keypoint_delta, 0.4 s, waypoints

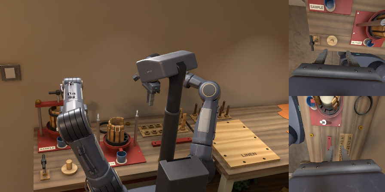R 81 748 1378, 0 100 0, -43 0 90, 24. L -251 777 1116, 0 100 0, 96 0 30, 62. Base. Camera 988, 3 46 89, 100 -7 0

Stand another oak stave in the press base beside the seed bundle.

R613542616497501498505501501 L500500500 B500500500
